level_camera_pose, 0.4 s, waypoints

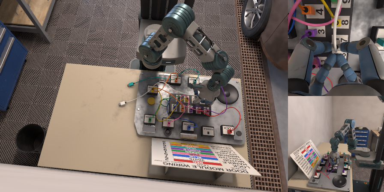R 310 985 386, -9 100 -1, 76 8 64, 14, tips 0 -22 157, 23 0 156, 0 11 151, -10 0 151. Base. Camera 1074, 1 93 38, 100 -1 0
R578746347491600499576508564014t500500500i500500500m500500500r500500500 B500500500

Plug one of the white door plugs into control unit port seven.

R578749347491600499576508564000t499511495i484496492m500496498r504500498
